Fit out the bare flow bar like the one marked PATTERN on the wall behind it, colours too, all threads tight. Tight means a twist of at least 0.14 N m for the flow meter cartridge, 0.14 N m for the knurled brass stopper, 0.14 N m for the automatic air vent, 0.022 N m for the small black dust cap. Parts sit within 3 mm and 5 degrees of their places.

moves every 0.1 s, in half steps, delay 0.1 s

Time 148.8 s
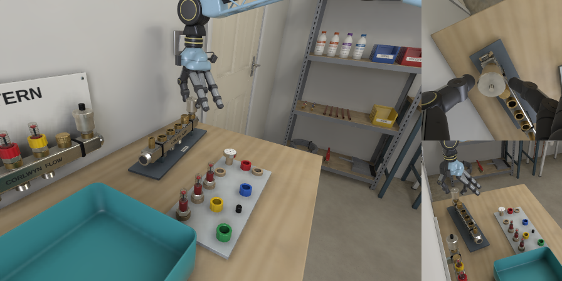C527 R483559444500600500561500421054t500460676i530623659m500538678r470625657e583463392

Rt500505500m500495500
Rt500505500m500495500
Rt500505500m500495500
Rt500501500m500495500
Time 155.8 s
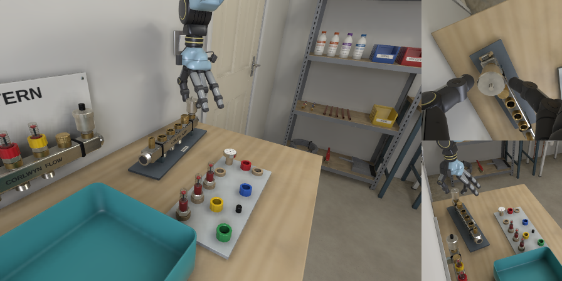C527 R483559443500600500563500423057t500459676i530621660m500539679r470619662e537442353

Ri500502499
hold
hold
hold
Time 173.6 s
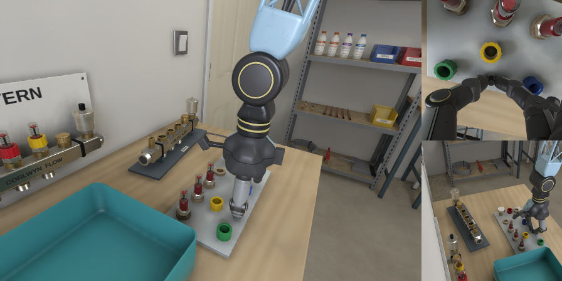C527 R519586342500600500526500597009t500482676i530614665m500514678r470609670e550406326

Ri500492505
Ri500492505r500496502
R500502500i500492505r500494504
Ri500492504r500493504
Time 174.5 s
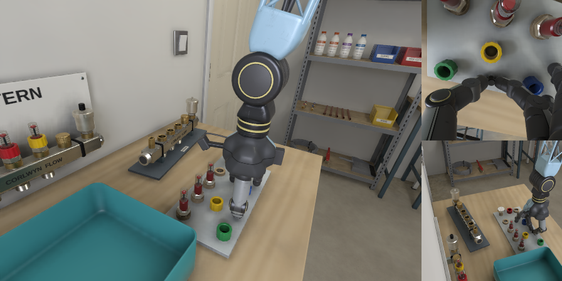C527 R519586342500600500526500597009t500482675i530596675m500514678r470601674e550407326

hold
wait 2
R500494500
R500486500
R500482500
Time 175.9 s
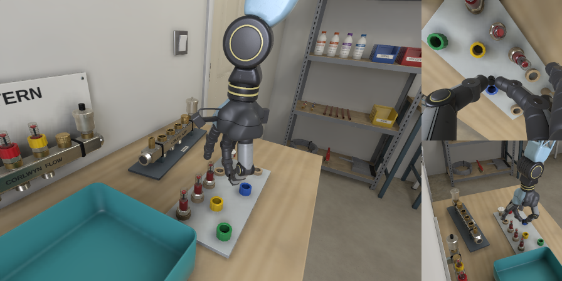C527 R513573357500600500461500592009t500482676i530594677m500514678r470600675e566403337

R473470577500410500500
R474472576500412500500e552526569
R473472574500414500500
R474474576500416500500
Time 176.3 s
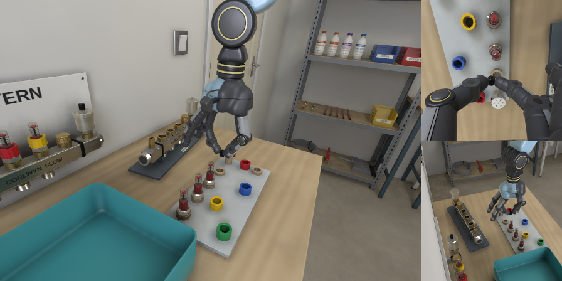C527 R508566372500600500413500549009t500482676i530594677m500514678r470600675e576407350

R475474573500416500500
R473476571500416500500
R475476573500418500500
R475478573500418500500
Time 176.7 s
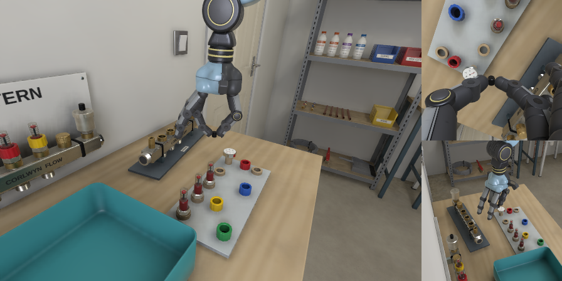C527 R502561388500600500401500490009t500482676i530594677m500514678r470600675e584414363

R475478570500418500500e528550552
R475478570500420500500e524552551
R476480569500422500500e518552544
R475480567501422502500e512550539
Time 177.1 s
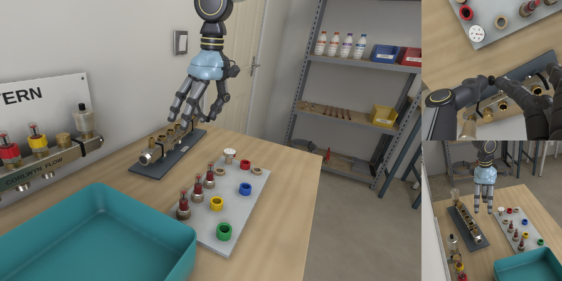C527 R497556403500600500423500436009t500482676i530594677m500514678r470600675e590424373

R475482567501422502500e508552538
R475480570500422500500e501554536
R474482568500422500500e495554532
R475484567501424502500e492552528
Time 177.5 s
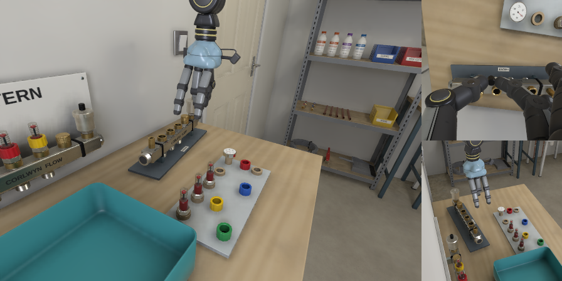C527 R492552418500600499469499405009t500482675i530594677m500514678r470600675e592436382

R477486566503426500500e488552523
R477488566503426500500e481554521
R474490566502426499500e476554518
R477494563500430500500
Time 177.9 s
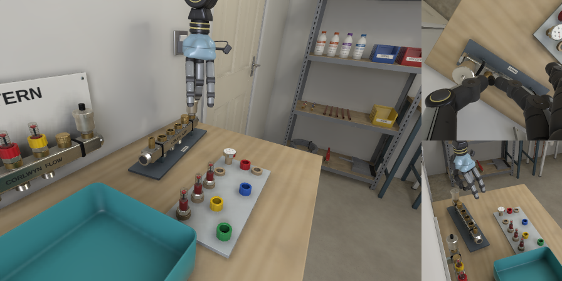C527 R487548432500600499523499403009t500482675i530594677m500514678r470600675e589447387

R481504552501440502500
R486512537503452500500
R491510518503472500500
hold
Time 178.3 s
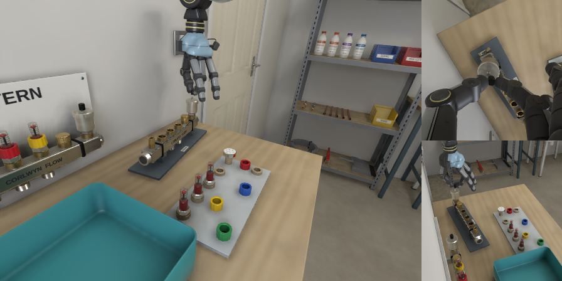C527 R484549443500600499563499422009t500482675i530594677m500514678r470600675e584457390

hold
hold
hold
R502508499
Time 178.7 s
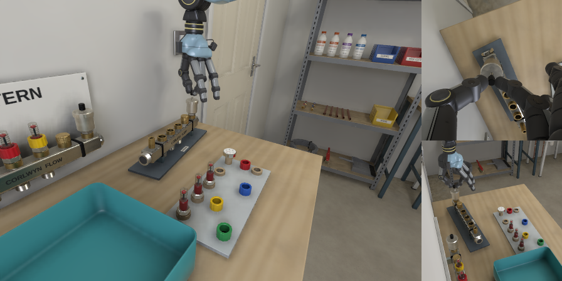C527 R483549444500600500566500425009t500482675i530594677m500514678r470600675e583458390

R503514500
R503516500
R500512500
R500508497
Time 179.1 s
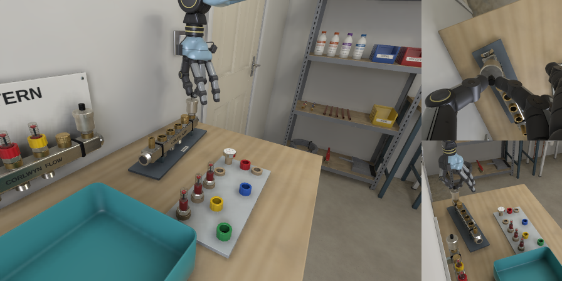C527 R484552444500600500566500425009t500482675i530594677m500514678r470600675e583459390

R500506497500506500500
R499506498500536500500e482474484
R500504500500568500500e469454471
R499502498500586500500
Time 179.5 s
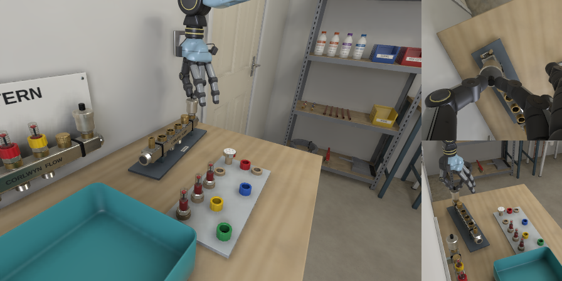C527 R484553444500600500558500419009t500482676i530594677m500514678r470600675e582457389

R500504500500590500500
R500504500500592500500
R499502498500592500500
R499504498500590500500
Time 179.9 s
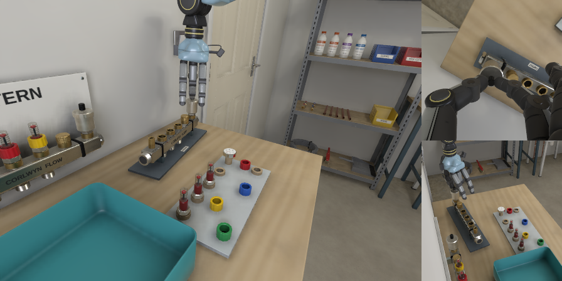C527 R483553444500600500499500400009t500482676i530594677m500514678r470600675e577450385

R500504500500590500500
R499502498500592500500
R499502498500594500500e487488487
R500502500501594502500
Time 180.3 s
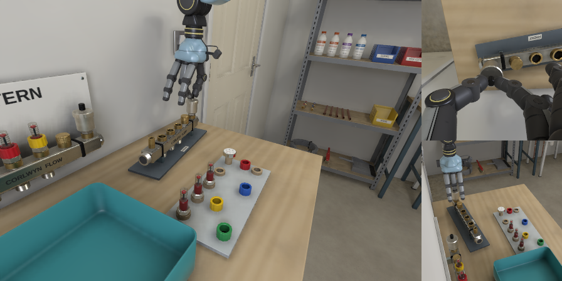C527 R483553444500600500438500421009t500482676i530594677m500514678r470600675e573447381

R500502500500594500500
R500502500500594500500
R500504500500594500500
R502502499500592500500
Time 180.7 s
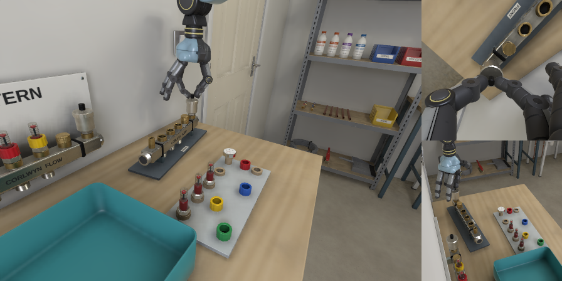C527 R483553444500600500402500478009t500482676i530594677m500514678r470600675e570444378

R500502500500592500500
R500502500500592500500e483492486
R502502499501594502500
R502502499500594500500
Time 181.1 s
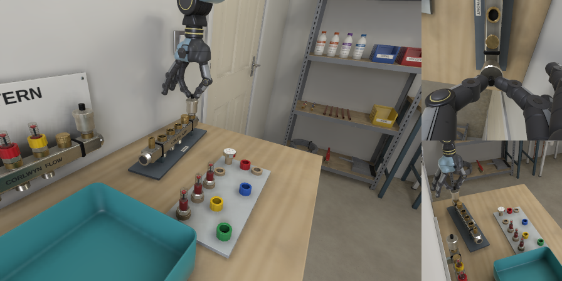C527 R483553444500600500410500544009t500482676i530594677m500514678r470600675e565441375

R502502499500592500500
R500502500500592500500
R502500499500592500500
R500502500500592500500
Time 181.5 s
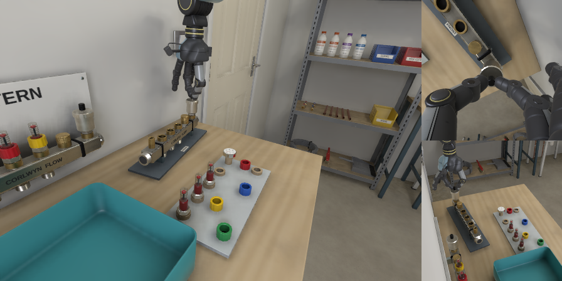C527 R483553444500600500457500590009t500482676i530594677m500514678r470600675e561439371

R502502499500594500500e482494484
R502500499500594500500
R502502499500592500500
R500502500502592499500
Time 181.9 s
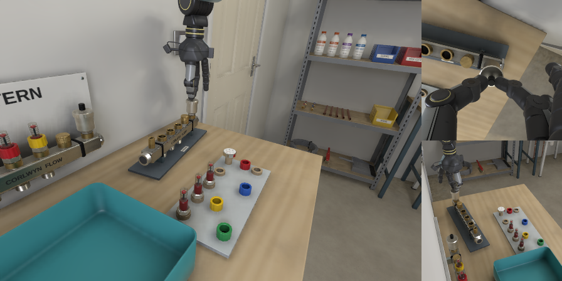C527 R483553444500600499524501597009t500482676i530594677m500514678r470600675e557438367

R502500499502592499500
R502500499500592500500
R502500499501594502500
R500500500500594500500e480500482
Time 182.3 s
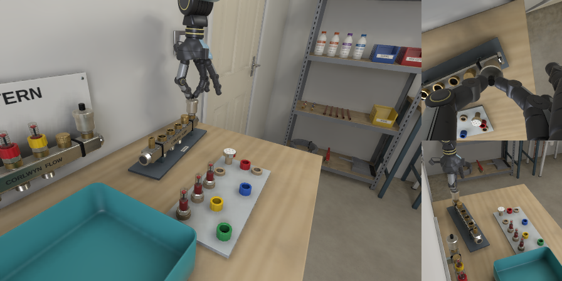C527 R483553444500600500579500561009t500482676i530594677m500514678r470600675e551437362

R500500500500592500500
R500502500500592500500
R502500499502592499500
R502500499502592499500
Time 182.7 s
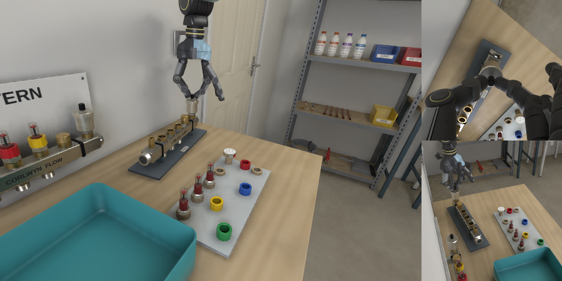C527 R483553444499600500600500498009t500482676i530594677m500514678r470600675e546437358

R500500500500592500500
R500500500500574500500
R500500500500548500500
R500500500500532500500
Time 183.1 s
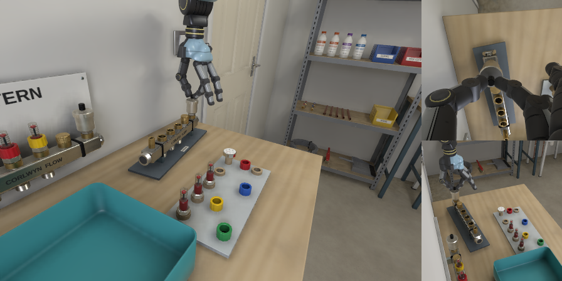C527 R483553443500600500580500440009t500482676i530594677m500514678r470600675e541438354

R500500500500528500500e500500497
R500500500502526499500
R503500500500526500500e482506484
R503502500500526500500e456518466
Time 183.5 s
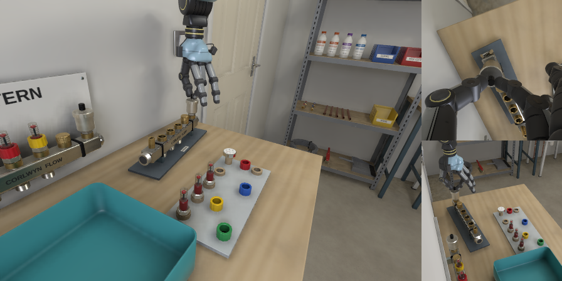C527 R483553443500600500565500424009t500482676i530594677m500514678r470600675e540438353

R502502499500526500500e438530453
R500498500502520499500e446530456
R500498500502510499500
hold
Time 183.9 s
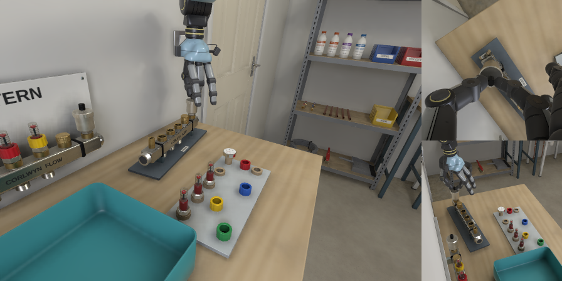C527 R483553443500600500550500413009t500482676i530594677m500514678r470600675e530443346

hold
hold
Rt500503499m500496499r500499500
Rt500501500m500499500r500499500
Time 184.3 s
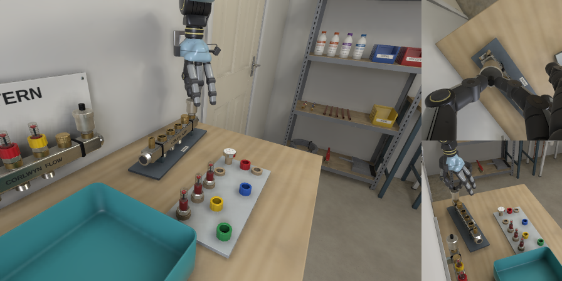C527 R483553443500600500549500413010t500481676i530594677m500514678r470599675e529444345

Rt500499500m500501500r500501500
Rr500501500
Rt500499500m500501500
Rt500499500m500501500
Rt500495500i500502499m500505500r500501499
Rt500493499i500516492m500507499r500513492
Rt500495500i500523487r500519488
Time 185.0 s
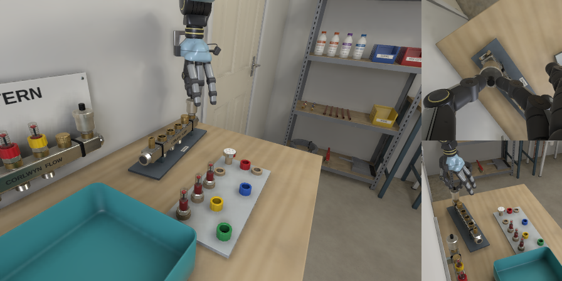C527 R483553443500600500549500413017t500478676i530595676m500518678r470600674e529444345

Rt500498500i500522486m500504500r500519487
Ri500515489
Rt500501500i500509493r500508493
R500500500500480500500
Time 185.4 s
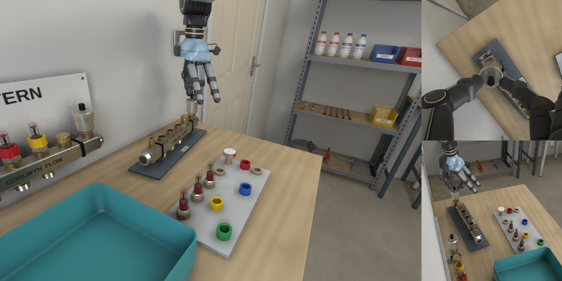C527 R483553443500600500549500413025t500474676i530620661m500523678r470620661e529444345

R498502501500446500500i500503497
R500502503500420500500i500502498r500504496
R500500500498408501500i500503497
R502496499498406501500i500504496
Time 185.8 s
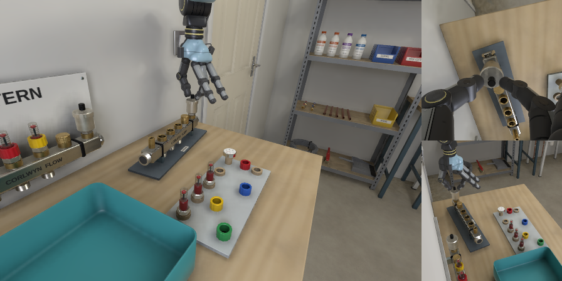C527 R483553444500600500580500440025t500475676i530621660m500523678r470621660e531443347

R500496500500406500500r500505496
R500498500500406500500
R500498500499404498500i500503497r500503497
R503496500499406498500
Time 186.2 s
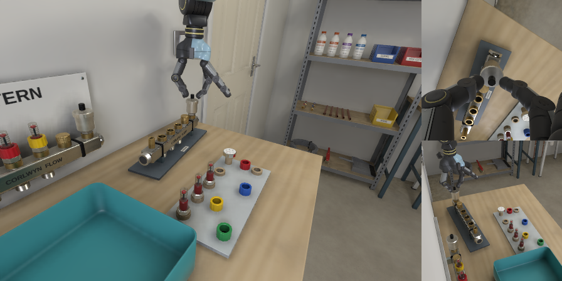C527 R483553444500600500600500505025t500475676i530621660m500523678r470625657e536440351

R500498500500406500500
R500500500500406500500
R500500497500406500500i500503497
R500500500500406500500
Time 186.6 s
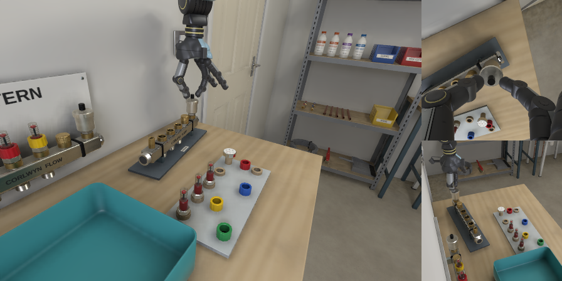C527 R483552444500600500574500567025t500475676i530621661m500523678r470625657e541438354

R500500500498406501500
R500500500499406498500i500503497
R500500500499406498500
R499500498500406500500i500503497
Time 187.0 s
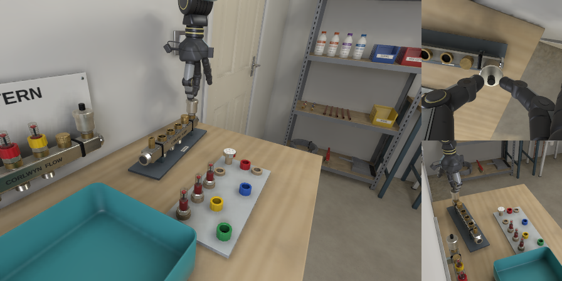C527 R483553444501600500514500599025t500475676i530619662m500523678r470625656e546437358

R503500500498406501500i500503497
R503500500500404500500i500506494
R500500500500406500500
R499500498499406498500
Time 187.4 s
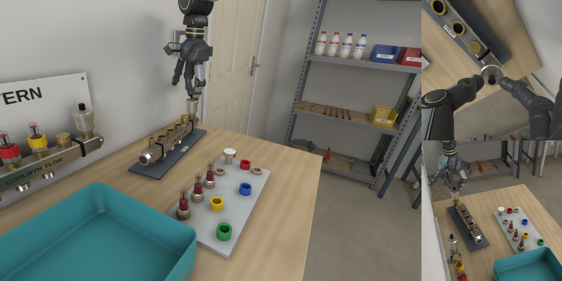C527 R483553444500600500448500585025t500475676i530618663m500523678r470625656e551437362

R500500500499406498500
R498500501500404500500i500508492
R497500500500406500500
R497498500500404500500i500506494r500504497
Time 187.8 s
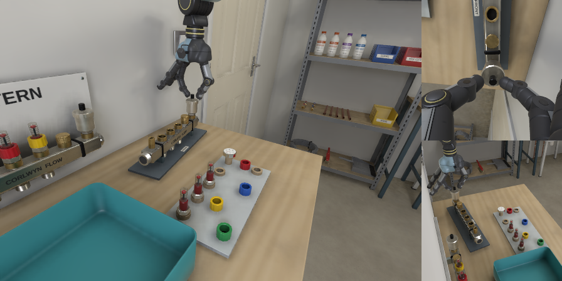C527 R484553444500600500406500533025t500475676i530619662m500523678r470620661e556437366

R494500499499404498500i500503497r500506495
R496500498499404498500r500507494
R497500500499404498500r500504496
R501500502500406500500i500503497r500501499
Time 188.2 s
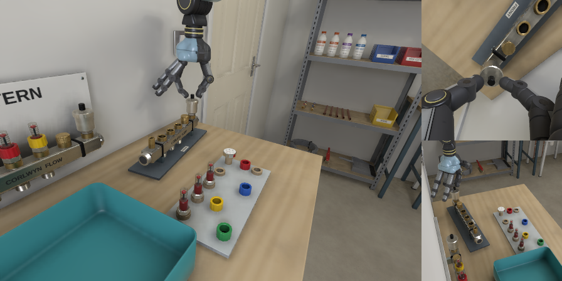C527 R483552444500600500406500465025t500475676i530618663m500523678r470625657e561439370

R500502500498406501500i500503497
R502500499500406500500r500499501
R500500500500406500500i500505496
R500500500499406498500
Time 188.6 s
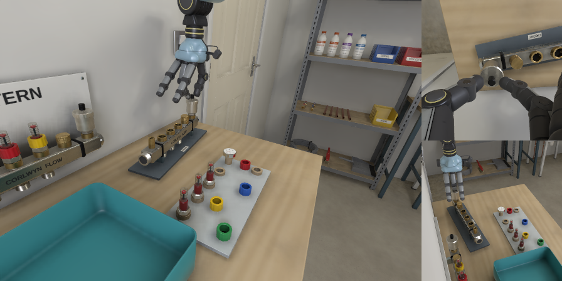C527 R483552444500600500449500414025t500475676i530616665m500523678r470625656e566440374

R501504502499408498500
R500504500500410500500i500505496
R502504499500410500500i500505496
R502502499500410500500
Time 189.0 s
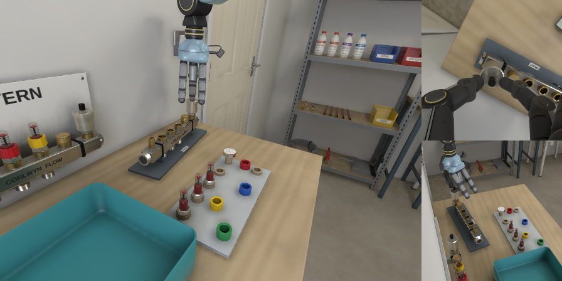C527 R483553444500600500514500401025t500475676i530622660m500523678r470625657e570443378

R500504500500410500500
R500504500500410500500i500502498e522520521
R499502498500436500500
R500500500500472500500
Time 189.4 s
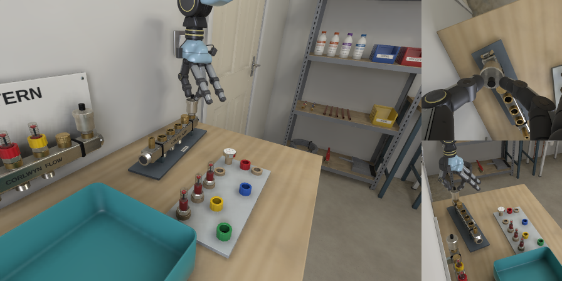C527 R484554444500600500571500429025t500475676i530623659m500523678r470625657e574447381

hold
Rt500501500i500502498m500499500
Rt500504500m500496500
Rt500505500m500495500
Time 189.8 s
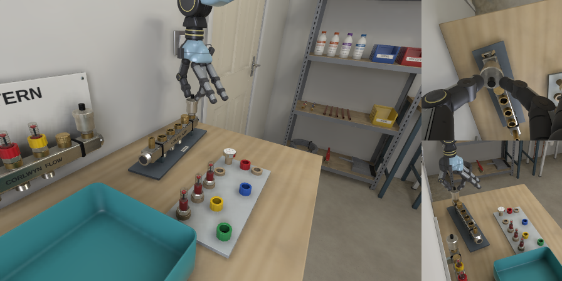C527 R483554444500600500575500434024t500475676i530622659m500522678r470625657e575448382

Rt500505500m500495500
Rt500505500m500495500
Rt500505500m500495500
Rt500505500m500495500
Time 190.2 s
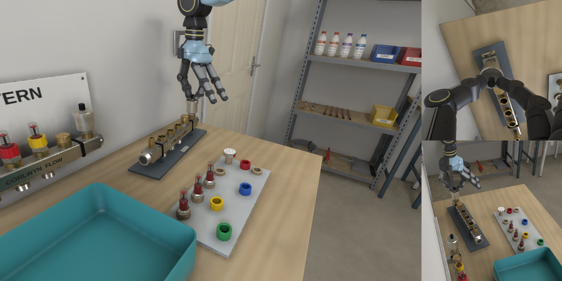C527 R483554444500600500575500433013t500481676i530622660m500517678r470625657e575447382

Rt500501499m500498499
Rt500504498i500501499m500493497r500498502
Rt500507497i500498502m500488495r500493506
Rt500510496i500493505m500485494
Ri500491507r500492506
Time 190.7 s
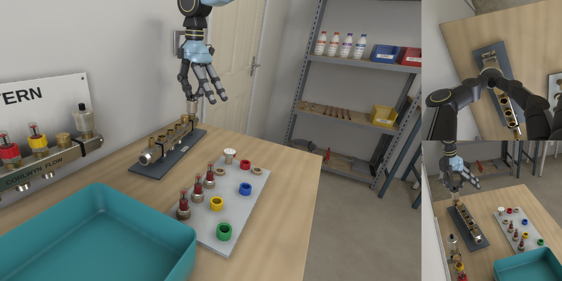C527 R483554444500600500574500433009t500482676i530620661m500515678r470621660e574448382

Ri500492506r500492506
Ri500496503r500492506
Rr500492505
Rr500492505
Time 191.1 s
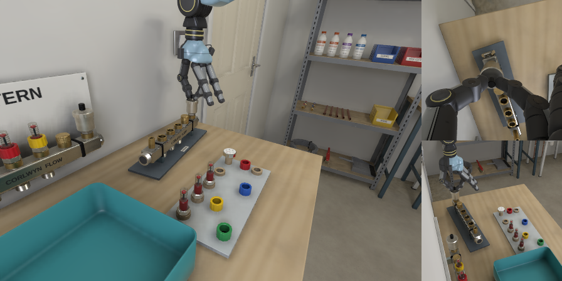C527 R483554444500600500574500433008t500483676i530608670m500514678r470612667e574448382

R500498500500526500500i500499500r500492505
R500498500500562500500r500492505
R500498500500584500500r500492505
R500498500500590500500i500496502r500494503
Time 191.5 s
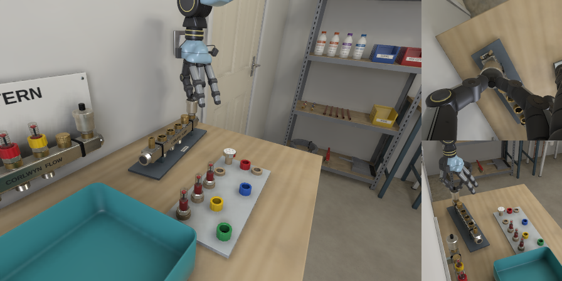C527 R483554444500600500553500415008t500483676i530607671m500514678r470602673e573447381

R500498500500592500500i500494504
R500500500501592502500i500493504
R500500500501590502500r500498501
R500498500500590500500i500499500r500498501
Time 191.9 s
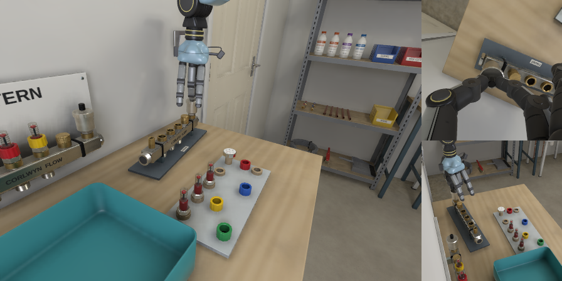C527 R483554444500600500489500401008t500483675i530601674m500514678r470598675e569443378

R500498500500592500500i500499500
R500500500500594500500i500498501
R502498499500596500500
R500498500500596500500i500496501r500499500e482492484
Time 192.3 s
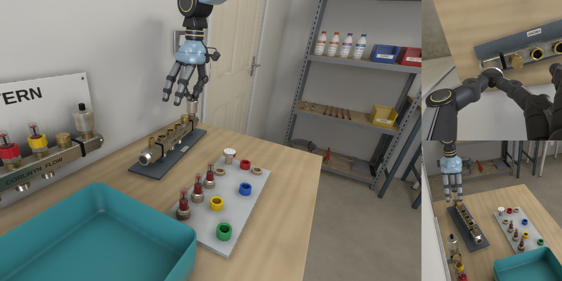C527 R483554444500600500430500429008t500483675i530599675m500514678r470596676e565441374

R500498500500594500500
R502498499500594500500
R502500499500594500500i500499501
R502498499502594499500
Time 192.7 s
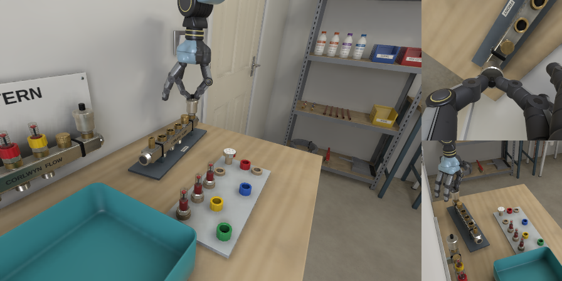C527 R483554444500600500400500490008t500483675i530595676m500514678r470595676e560439370

R502498499500594500500
R502498499500594500500
R502498499500594500500
R502498499500596500500
